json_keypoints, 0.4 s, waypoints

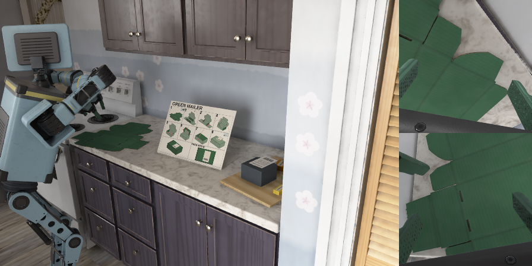R 364 131 160, 55 28 -79, 39 -92 -6, 110. L 466 272 134, 23 0 -97, 66 73 16, 110. Base. Camera -292 -1869 765, 55 76 -35, 80 -60 -3
{"right": {"points": [298.7, 97.2, 255.1, 339.3, 190.7, 164.4, 389.4, 71.1, 156.5]}, "left": {"points": [438.6, 272.0, 250.4, 509.3, 319.4, 143.7, 423.1, 224.2, 123.5]}, "base": [0.0, 0.0, 0.000]}

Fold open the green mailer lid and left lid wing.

{"right": {"points": [299.4, 98.8, 256.2, 341.1, 193.3, 166.9, 400.0, 77.4, 166.5]}, "left": {"points": [438.6, 272.0, 250.3, 509.2, 319.4, 143.6, 423.0, 224.2, 123.4]}, "base": [-0.1, -0.1, 0.000]}
